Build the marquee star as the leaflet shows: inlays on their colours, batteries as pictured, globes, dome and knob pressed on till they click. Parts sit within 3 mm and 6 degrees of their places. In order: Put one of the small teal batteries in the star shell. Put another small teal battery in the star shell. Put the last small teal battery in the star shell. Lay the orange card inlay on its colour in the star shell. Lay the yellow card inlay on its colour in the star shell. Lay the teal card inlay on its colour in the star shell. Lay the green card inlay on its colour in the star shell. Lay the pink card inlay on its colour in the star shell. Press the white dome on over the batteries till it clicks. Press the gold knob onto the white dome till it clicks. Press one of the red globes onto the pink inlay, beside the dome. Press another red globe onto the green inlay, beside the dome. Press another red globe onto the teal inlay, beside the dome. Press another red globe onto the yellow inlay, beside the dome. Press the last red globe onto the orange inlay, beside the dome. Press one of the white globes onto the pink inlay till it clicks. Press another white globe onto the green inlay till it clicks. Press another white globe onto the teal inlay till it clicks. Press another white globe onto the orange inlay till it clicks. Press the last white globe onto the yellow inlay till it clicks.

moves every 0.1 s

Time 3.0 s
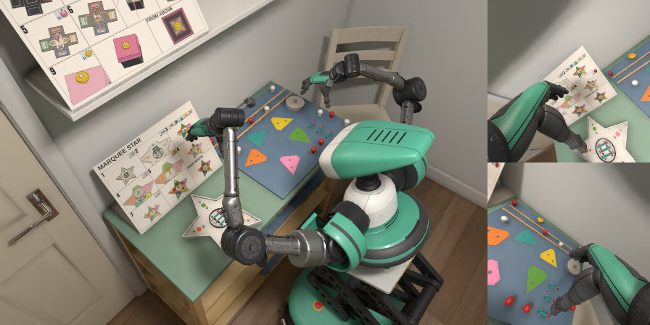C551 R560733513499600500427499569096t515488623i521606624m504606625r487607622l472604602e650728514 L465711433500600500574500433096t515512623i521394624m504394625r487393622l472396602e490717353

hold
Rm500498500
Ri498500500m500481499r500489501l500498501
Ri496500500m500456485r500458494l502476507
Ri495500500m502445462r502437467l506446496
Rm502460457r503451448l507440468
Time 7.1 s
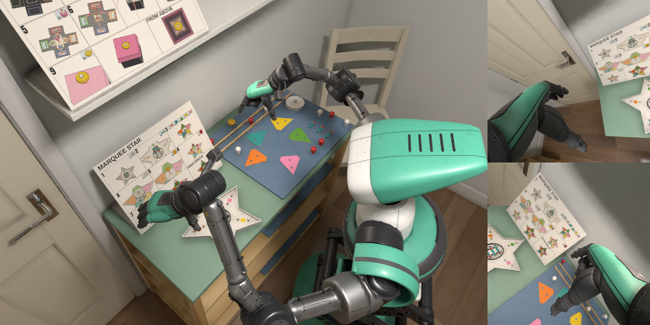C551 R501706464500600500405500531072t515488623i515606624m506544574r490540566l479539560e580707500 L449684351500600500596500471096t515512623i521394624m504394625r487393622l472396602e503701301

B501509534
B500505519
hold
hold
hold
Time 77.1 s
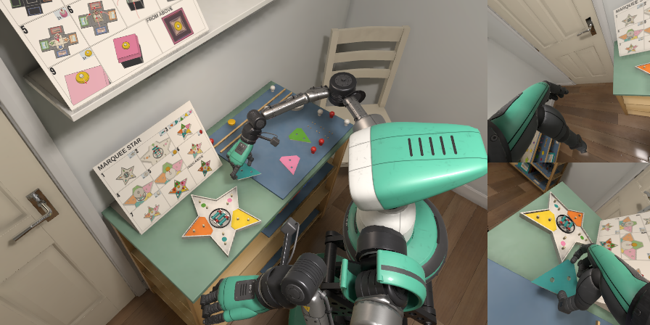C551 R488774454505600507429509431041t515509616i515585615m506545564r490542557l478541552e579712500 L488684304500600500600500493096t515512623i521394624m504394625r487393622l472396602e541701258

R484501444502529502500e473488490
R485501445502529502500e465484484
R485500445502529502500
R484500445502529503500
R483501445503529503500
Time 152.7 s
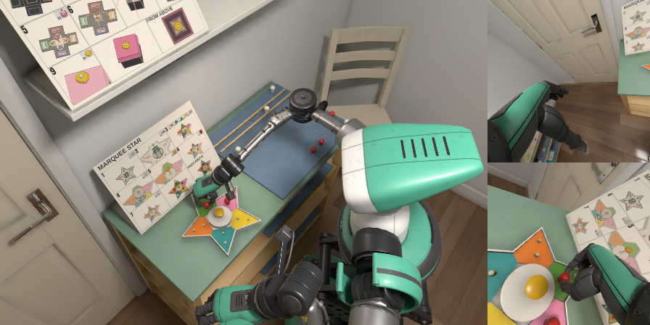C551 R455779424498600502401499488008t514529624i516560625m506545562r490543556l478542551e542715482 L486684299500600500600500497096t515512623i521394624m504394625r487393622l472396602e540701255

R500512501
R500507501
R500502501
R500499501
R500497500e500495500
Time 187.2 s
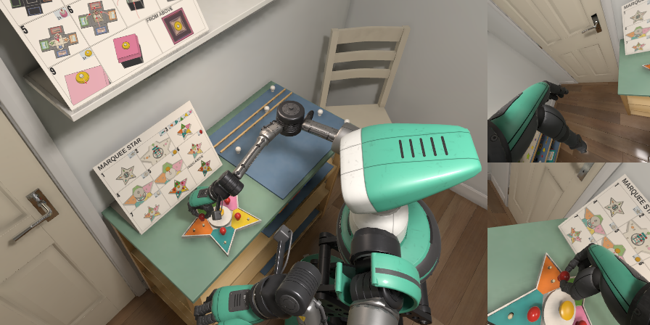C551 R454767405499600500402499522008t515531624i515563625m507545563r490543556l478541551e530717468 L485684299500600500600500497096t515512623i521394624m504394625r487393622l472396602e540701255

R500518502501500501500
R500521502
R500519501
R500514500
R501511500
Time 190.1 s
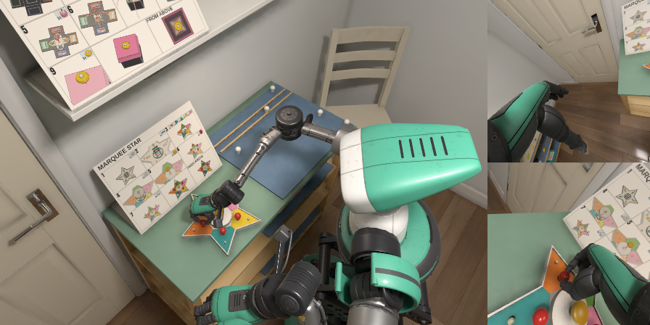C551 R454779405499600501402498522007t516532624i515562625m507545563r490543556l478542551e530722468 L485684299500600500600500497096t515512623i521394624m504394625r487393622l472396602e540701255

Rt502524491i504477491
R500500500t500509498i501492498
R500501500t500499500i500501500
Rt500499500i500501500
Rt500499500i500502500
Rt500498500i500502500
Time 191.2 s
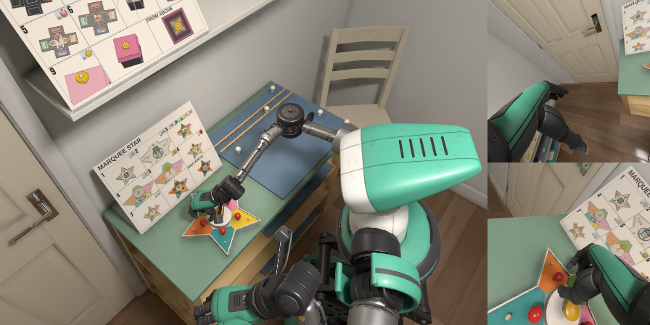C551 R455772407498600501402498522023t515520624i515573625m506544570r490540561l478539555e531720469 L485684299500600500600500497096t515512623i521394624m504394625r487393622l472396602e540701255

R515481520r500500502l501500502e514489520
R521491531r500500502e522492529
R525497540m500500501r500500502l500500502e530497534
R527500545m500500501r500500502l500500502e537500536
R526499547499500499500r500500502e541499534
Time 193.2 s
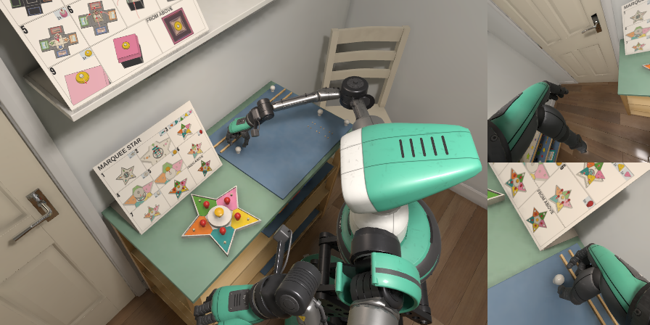C551 R484774492500600500403500523024t515520624i515574625m506543574r490540566l479539560e592718502 L485684299500600500600500497096t515512623i521394624m504394625r487393622l472396602e540701255

hold
hold
hold
R500507500t500502500i500498500
R501513499t500505500i500496500
R501514500i500496500
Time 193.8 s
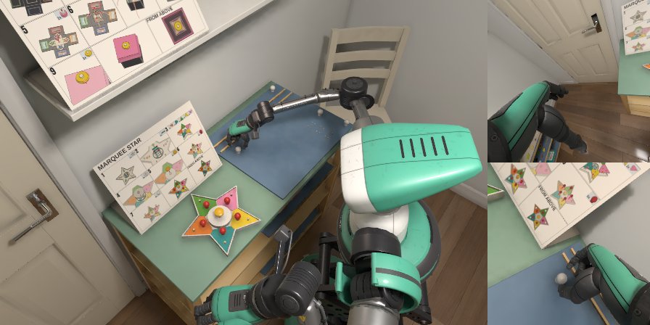C551 R485778492500600500403500523020t515523624i515571625m506543574r490540566l479539560e592718502 L485684299500600500600500497096t515512623i521394624m504394625r487393622l472396602e540701255

R500511500t500504500i500496500
R500506500t500503500i500496500
Rt500503500i500496500
Rt500503500i500496500
R500500500t500503500i500496500
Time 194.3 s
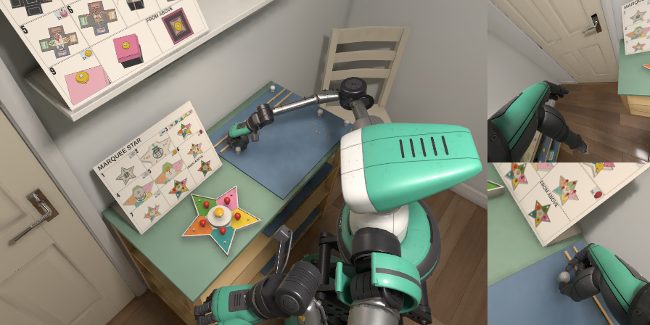C551 R485780492500600500403500523013t516527624i516566625m506543574r490540566l479539560e591719502 L485684299500600500600500497096t515512623i521394624m504394625r487393622l472396602e540701255

Rt500504500i500496500
Ri500495500
Rt500501500i500498500
Rt500505499i500495498m500500499r500500499l500500499
R500499499t500509498i501491497m500500497r500500497l500500497
R500494498t500511497i501490497
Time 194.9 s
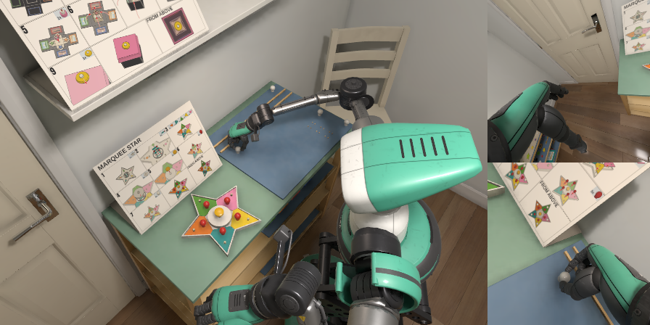C551 R484780492500600500403500523009t515529624i515562625m506544572r490540564l479539558e591719502 L485684299500600500600500497096t515512623i521394624m504394625r487393622l472396602e540701255

R500486495500499500500t501512497i502489497m500500497r500500497l501500497
R499475485500498500500m500500497r500500497
R497467473500497500500m500500497r500500497l501501498
R495469459501496500500m500500497r500500497l500500498
R495478450501496500500e480494499
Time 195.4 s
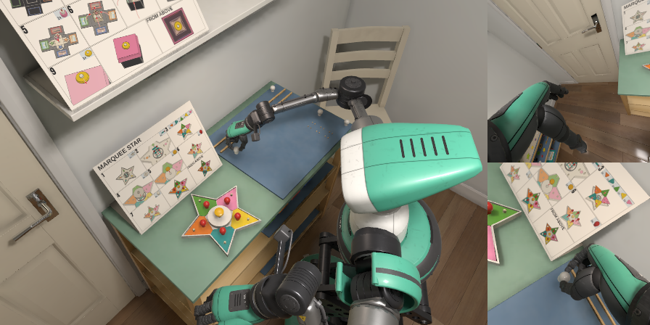C551 R483766478499600501402499518008t515530624i516562625m506544568r490540560l479540554e589718502 L485684299500600500600500497096t515512623i521394624m504394625r487393622l472396602e540701255

R494488447500495500500m500500497r500501497l500500498
R494495447500495500500
R495500446500495500500t502512497m500500497l500501498
R495500446500495500500
R495500450500495500500m500501498r499501499l500501499
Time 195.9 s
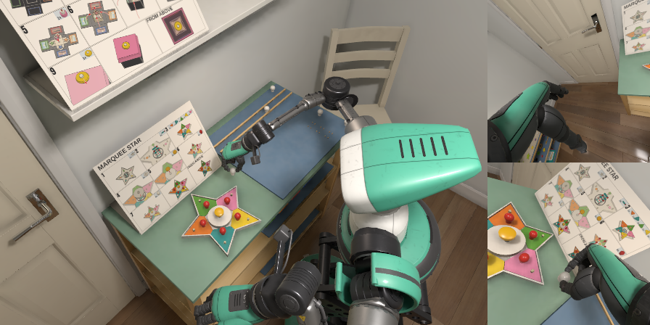C551 R480765452499600501400499510008t515530624i516562625m506544564r490541557l479541552e574717500 L485684299500600500600500497096t515512623i521394624m504394625r487393622l472396602e540701255

R495501456500496500500e469497490
R497504468500497500500
R498506480r500501499l500501499
R500505491500499500500
hold
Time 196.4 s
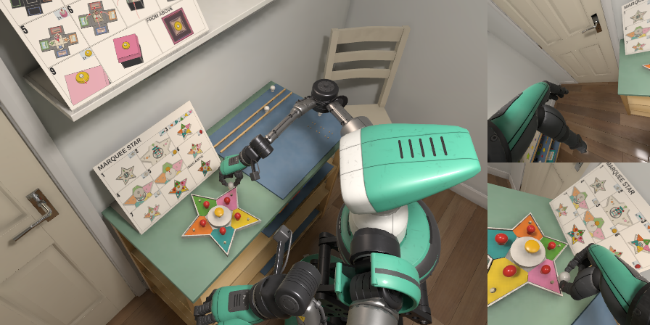C551 R478767437499600502400499505009t515530624i516562625m506545563r490542556l478542551e564716496 L485684299500600500600500497096t515512623i521394624m504394625r487393622l472396602e539701255

hold
hold
R499509500500500499500
R499519501500500498500
R499522501
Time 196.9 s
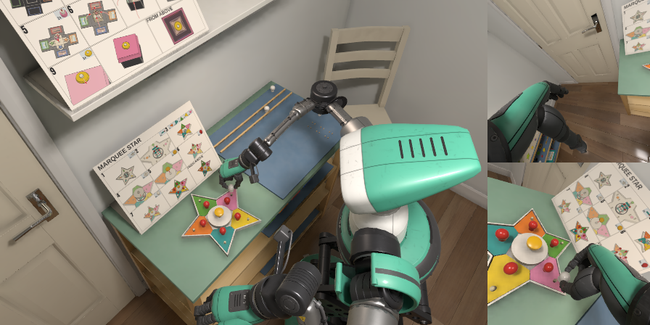C551 R478772437501600502400501505009t515530624i516562625m506545563r490542556l478542551e563718496 L485684299500600500600500497096t515512623i521394624m504394625r487393622l472396602e539701255

R499519501
R500515500
R501511500
R501507500
R500505500
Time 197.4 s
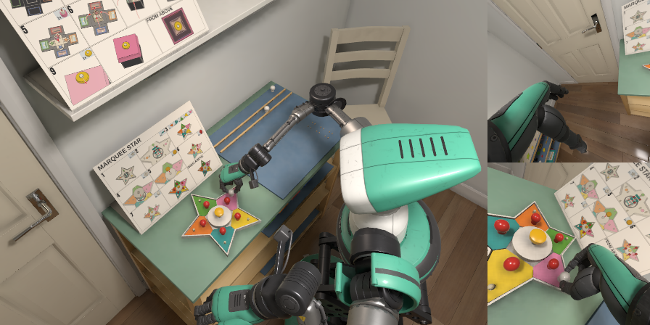C551 R478778437501600502400501505009t515530624i516562625m506545563r490542556l478542551e563721496 L485684299500600500600500497096t515512623i521394624m504394625r487393622l472396602e539701255

hold
hold
R500502500t503515496i501487496r500501500l500500501
Rt504525491i503477491m500500501r500500501
R500502500t505533486i506470486
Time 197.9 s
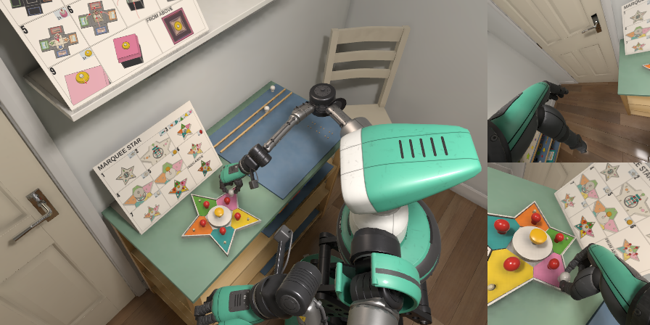C551 R478779437500600502400500505008t515530624i515562625m506545563r490543556l478542551e563721496 L485684299500600500600500497096t515512623i521394624m504394625r487393622l472396602e539701255

R500503500t505533485
R500504500t505533485i506470485m500500499r500501499
R500506500l501500499
R500510500
R500513500
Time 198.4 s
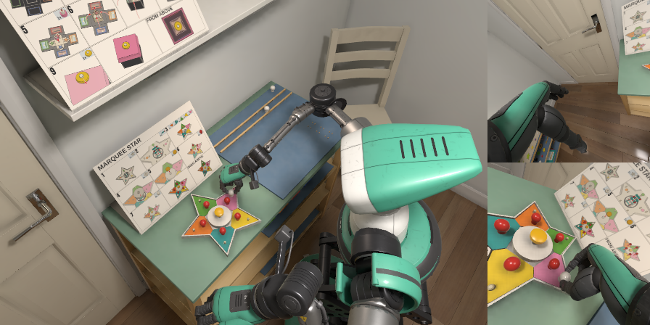C551 R478779437500600502400500505007t516531624i516561625m506545563r490543556l478542551e563721496 L486684299500600500600500497096t515512623i521394624m504394625r487393622l472396602e539701255

R500513501
Rt503533486i506469485
R500507501
R500501501
R500498501e500495500
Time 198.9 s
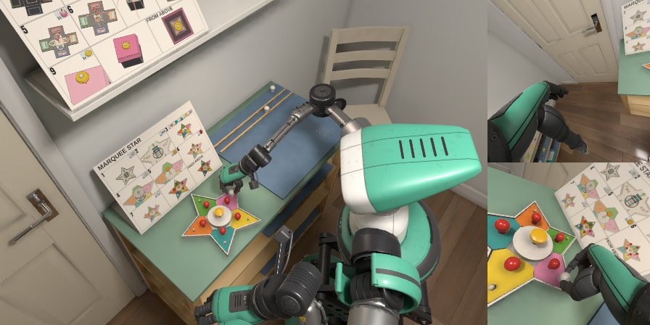C551 R478779437501600502400501505007t515530624i516561625m506545563r490543556l478542551e563721496 L485684299500600500600500497096t515512623i521394624m504394625r487393622l472396602e539701255

R500497501
R500496501
hold
hold
hold
R500500500t502525491i504476490
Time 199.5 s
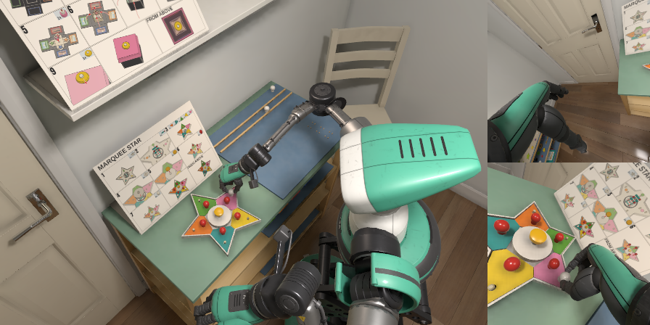C551 R478778437501600502400500505007t515531624i515561625m506545563r490543556l478542551e563720496 L485684299500600500600500497096t515512623i521394624m504394625r487393622l472396602e539701255

R500502500t501509498i502491498
Rt500499500i498501500
R501500499t500499500i494503500
Rt500498500i497503500
R500499501t500498500i498502500
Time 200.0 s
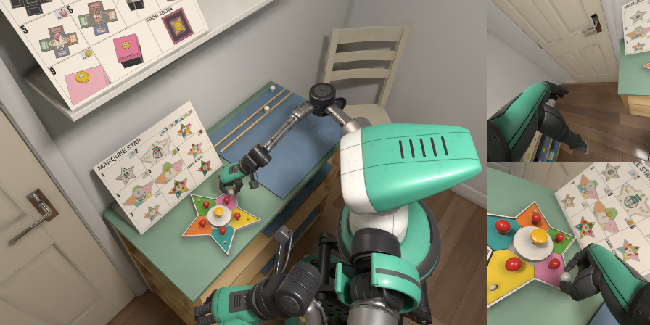C551 R478779437500600502400500505010t515529624i517564626m506545563r490543556l478542551e563720496 L485684299500600500600500497096t515512623i521394624m504394625r487393622l472396602e540701255

R500493501t500494500i498506500m500500502r500499501l500499501
R501486501t500491500i498511499m500499506r500499502
R502479506i499508500r500498506l501498505
R505476513m500500506r500499504l500499503
R509482525m500500506l500499506
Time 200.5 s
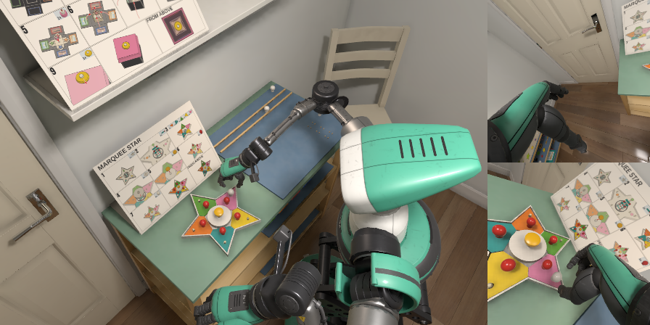C551 R479771440501600502400500505024t515520624i515574625m506544569r490541561l479540555e566718497 L485684299500600500600500497096t515512623i521394624m504394625r487393622l472396602e539701255

R512491538r500498503l500499504
R515497547r500498503l501499504
R517499551m500500501r500499503
R518500553m500500501
R518500553r500501501
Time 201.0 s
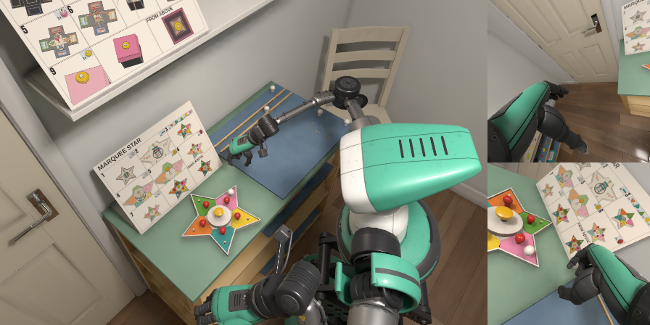C551 R486768461501600501400501505024t515519624i515574626m506543573r490539564l479539559e587717502 L485684299500600500600500497096t515512623i521394624m504394625r487393622l472396602e540701255

R518500553r500501501
R518500553r500501501
R517499553
R517499553
R517500553
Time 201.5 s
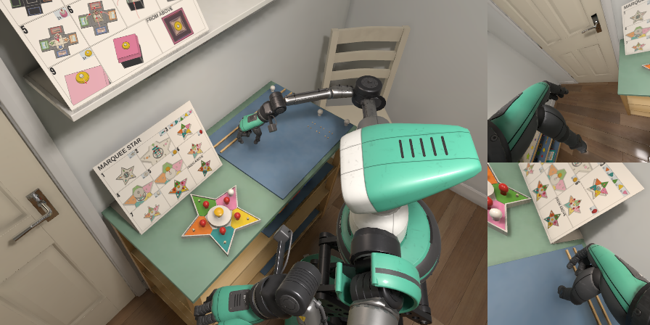C551 R496768490501600501400501505024t515519624i515574626m506543574r491540566l479539560e605717501 L485684299500600500600500497096t515512623i521394624m504394625r487393622l472396602e540701255

R518500553499500501500
R518500553e515502497
R518500554e510503499
R517500554e506503500
R517498553e501501500
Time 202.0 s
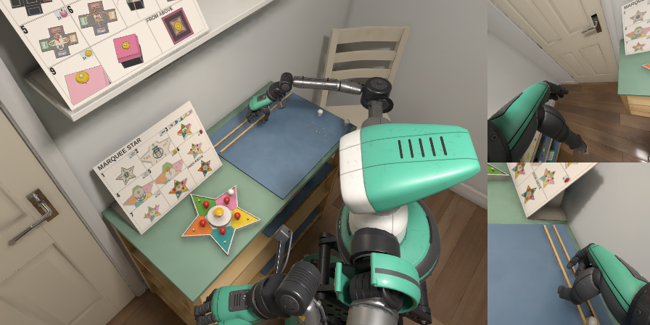C551 R505768518500600500400500505024t515519624i515574626m506543574r491540566l479539560e611717499 L485684299500600500600500497096t515512623i521394624m504394625r487393622l472396602e539701255

R518500553
R517501552
R516505549
R515509544
R511513532
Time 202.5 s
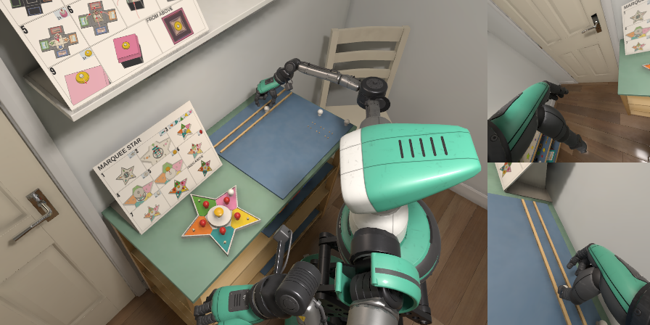C551 R516770548500600500400500505024t515519624i515574626m506543574r491540566l479539560e607717500 L485684299500600500600500497096t515512623i521394624m504394625r487393622l472396602e539701255

R507513520
R503508509501501500500
R501503503
hold
R500500500500500500500
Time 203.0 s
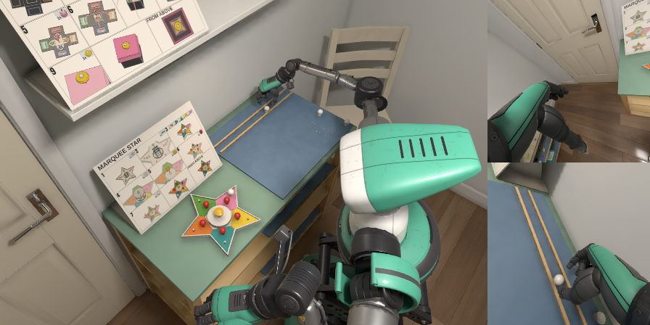C551 R517774553500600500400500505024t515519624i515574626m506543574r491540566l479539560e605718501 L485684299500600500600500497096t515512623i521394624m504394625r487393622l472396602e539701255

hold
hold
R501507500t500502500i500496500
R501513500t500505500i500494500
R501514500i500494500
R500511500t500504500i500494500
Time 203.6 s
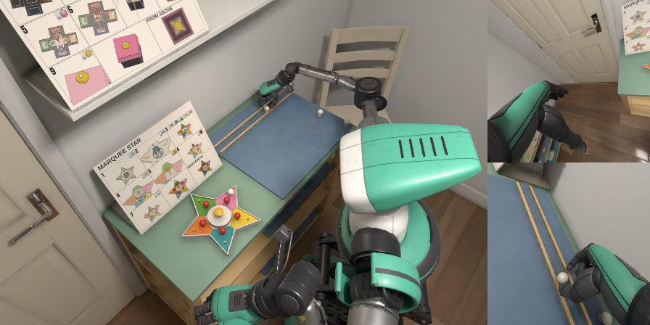C551 R518779553500600500400500505017t515524624i515568626m507543574r491540566l479539560e605718501 L485684299500600500600500497096t515512623i521394624m504394625r487393622l472396602e539701255

R500507499t500503500i500494500
R500503499t500503500i500494500
Rt500504500i501494500
Rt500504500i501494500
Rt500504500i500498499
